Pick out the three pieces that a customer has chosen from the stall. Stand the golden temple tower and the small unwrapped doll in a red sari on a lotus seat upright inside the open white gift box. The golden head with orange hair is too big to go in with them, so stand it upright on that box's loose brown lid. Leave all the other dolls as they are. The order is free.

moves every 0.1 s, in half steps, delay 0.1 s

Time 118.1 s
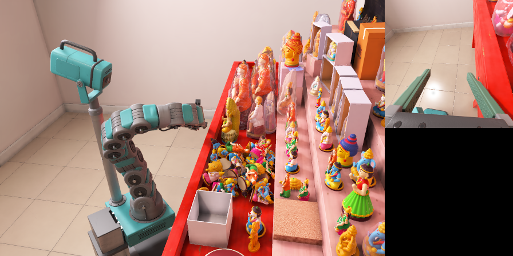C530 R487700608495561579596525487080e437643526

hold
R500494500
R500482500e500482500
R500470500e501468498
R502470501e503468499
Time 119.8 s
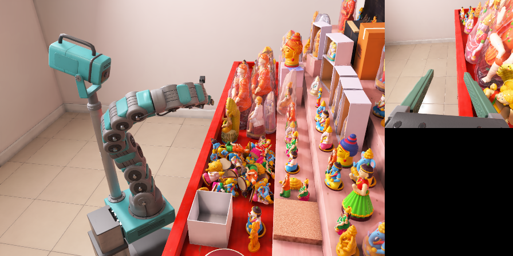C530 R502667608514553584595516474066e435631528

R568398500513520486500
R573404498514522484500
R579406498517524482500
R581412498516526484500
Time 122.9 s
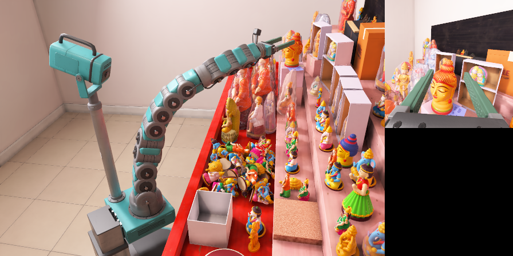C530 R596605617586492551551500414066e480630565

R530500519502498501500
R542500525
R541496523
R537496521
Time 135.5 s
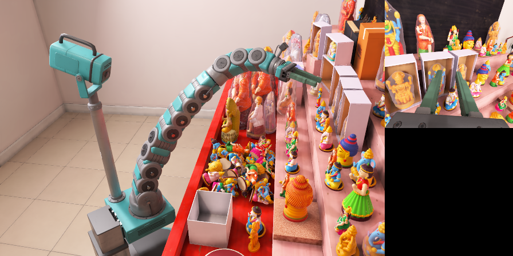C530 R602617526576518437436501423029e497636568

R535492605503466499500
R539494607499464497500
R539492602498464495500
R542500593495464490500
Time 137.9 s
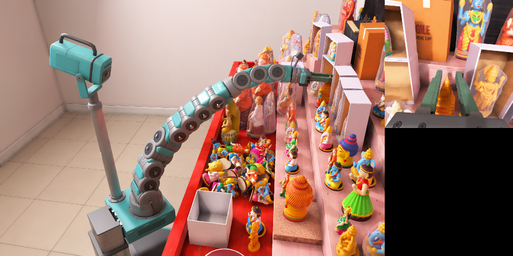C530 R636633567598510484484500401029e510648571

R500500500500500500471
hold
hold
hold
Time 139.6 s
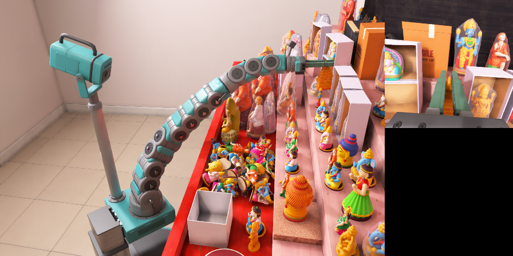C530 R630616570598496480480500402011e507646577

R489478502
hold
R499496497
hold
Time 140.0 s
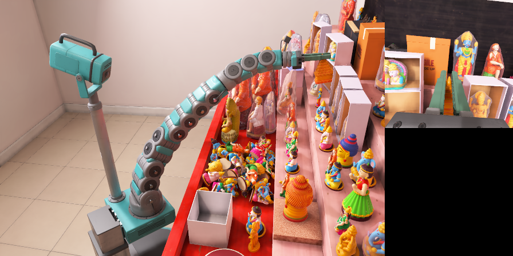C530 R627610572597491479479500402011e506645578

hold
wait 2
R497500497
hold
hold
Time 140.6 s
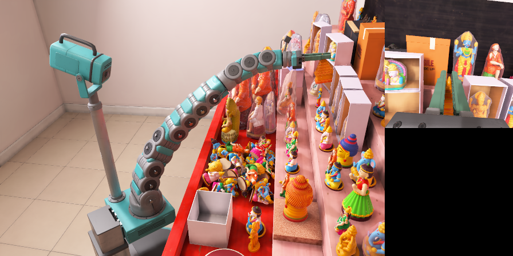C530 R628610571597491479479500402011e506645577

hold
R480486502
R461476508499498497500
R433462509499494496500
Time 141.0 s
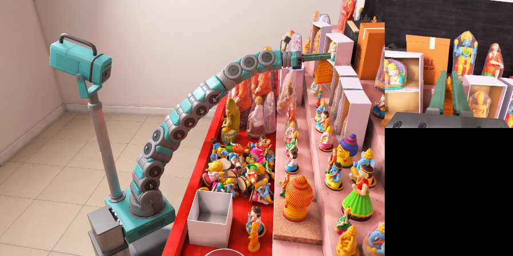C530 R627610572597491479479499402011e504644577

R420466504499492497500
R416482479500490500500e403446450
R424508457501488504500e404456435
R426526438500486506500e405466425
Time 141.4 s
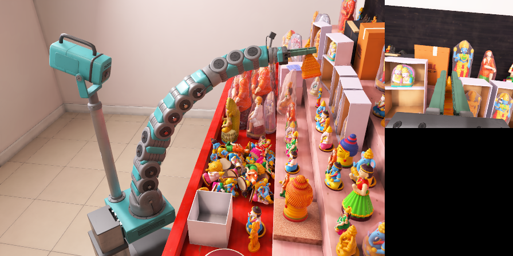C530 R611604572598488484483499401011e486633570

R425534440500486506500e407476426
R421540441501488509500e407484434
R416544448504490508500e406488446
R416542448504496506500e411494463
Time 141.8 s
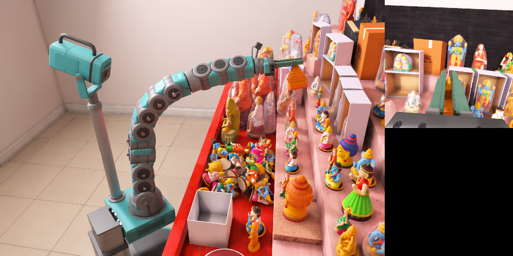C530 R595611559599493492492499400011e465627556

R421542441502502507500e417496478
R429540431502508507500
R436540421504514506500
R444532411505520504500
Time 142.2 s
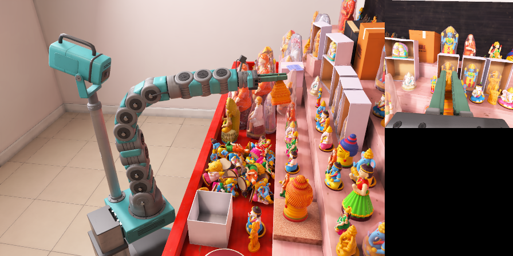C530 R578621546600497491491501400011e447626553

R453532403504524506500
R461524400503526503500
R465522395503528503500
R467522393503528503500
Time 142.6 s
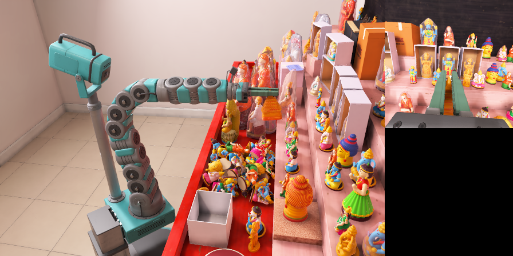C530 R566627526597500475475503403011e439628558

R468520391502528501500
R468520391502530501500
R469520394501528503500
R466520395501524503500
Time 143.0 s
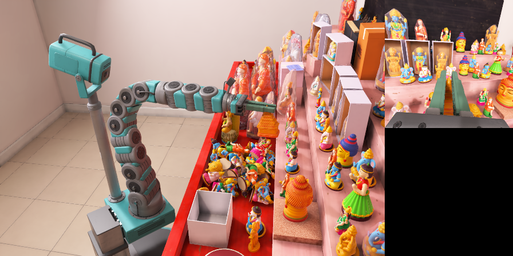C530 R559632502589502455455504411011e442630562

R466524397499522502500
R461528398501520503500
R459530403501514504500e516506472
R454530408501508504500e505504461
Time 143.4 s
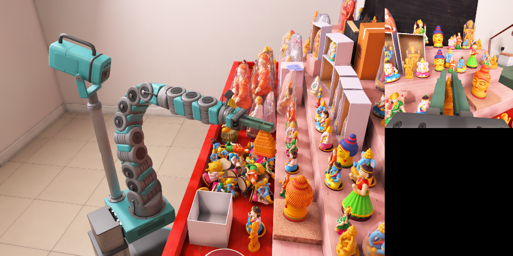C530 R550638477580504440440503420011e449632559

R449532410501504504500e498504457
R441528418501496503500e486500449
R433522424497488501500
R427514435494478498500
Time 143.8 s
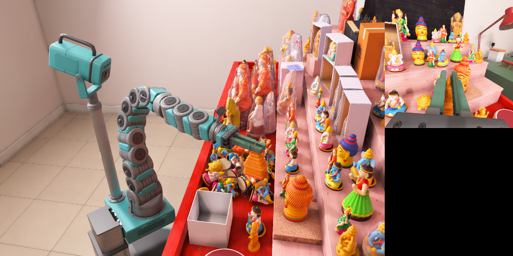C530 R541644460579506439439502421011e448633551

R426506445492470497500
R421506452494466498500e432498402
R416514456496466501500e439504407
R414524460501472504500e447506416
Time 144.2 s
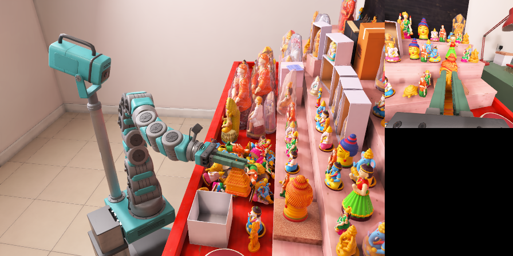C530 R524647447589503455455500411011e437632533

R421532464504478508500e454506425
R438530472506484506500e463506441
R456522481504488506500e475504455
R478512490
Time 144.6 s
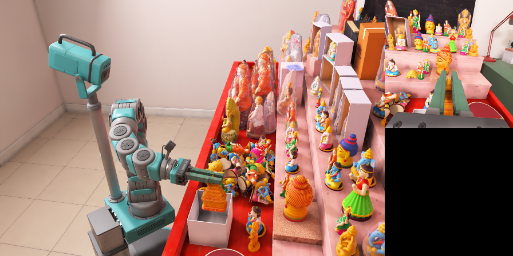C530 R507653439595508470470501405011e427634518

R493502495
R501498503500500500500
hold
hold
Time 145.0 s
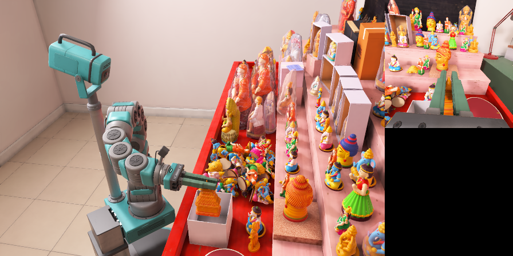C530 R504655438596509473473501404011e425634515

hold
R503498503
R505496504
R505496504
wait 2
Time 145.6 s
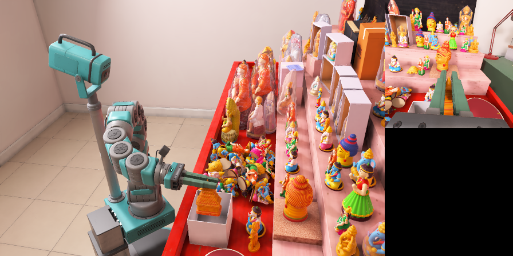C530 R505655438596509473473501404011e425634515

R502514507503500499500
R503532510
R502548507503498499500
R502560501e500518483
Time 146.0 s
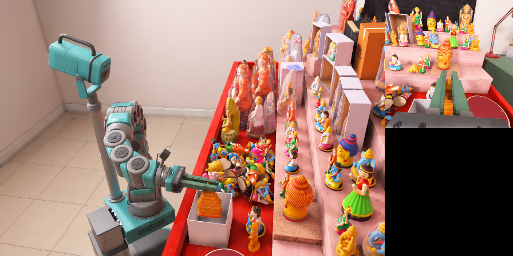C530 R505661439596508474473503404011e424636514

R501566498501500503500e505520480
R501566498e503520480
R502562501501500503500
R502558501
